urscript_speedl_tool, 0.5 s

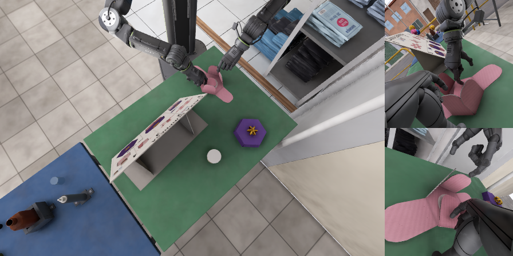R 41 837 497, -2 100 0, 97 2 -25, 45, tips 13 1 101, 13 79 102, 5 37 62, -9 34 55, -18 33 50. L 165 761 535, -9 100 0, 69 6 72, 45, tips 13 0 101, 13 -78 102, 5 -36 62, -8 -34 56, -18 -33 50. Base. Camera 1652, 2 96 29, 100 -2 0

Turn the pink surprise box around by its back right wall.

speedl(in_tool([0.000, 0.000, 0.000, 0.00, 0.00, 0.00]), a=5) # right
rq_move(119) # right
set_thumb([0.000, 0.000, 0.000]) # right
set_index([-0.002, -0.002, -0.001]) # right
set_middle([0.000, 0.000, 0.000]) # right
set_ring([0.000, 0.000, 0.000]) # right
set_little([0.000, 0.000, 0.000]) # right
speedl(in_tool([-0.025, 0.038, 0.019, 0.02, 0.00, 0.00]), a=5) # left
rq_move(112) # left
set_thumb([0.000, 0.000, 0.000]) # left
set_index([0.000, 0.000, 0.000]) # left
set_middle([0.000, 0.000, 0.000]) # left
set_ring([0.000, 0.000, 0.000]) # left
set_little([0.000, 0.000, 0.000]) # left
set_base([0.000, 0.000, 0.000])
